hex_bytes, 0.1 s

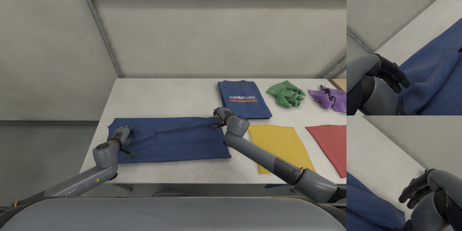R 259 640 424, 0 98 21, 0 -21 98, 44, tips 17 16 124, 26 77 125, 6 77 125, -15 77 121. L -232 641 299, 1 98 20, 0 20 -98, 44, tips 17 -16 124, 26 -77 125, 6 -77 124, -15 -77 121. Base. Head 0 55. Camera 1507, 0 82 57, 100 0 0

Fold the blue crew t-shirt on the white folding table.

80C80C7E887580D8038928008008008008008008008008008008008007FF7CF7F478E801802893800800800800800800800800800800800800800800800800800
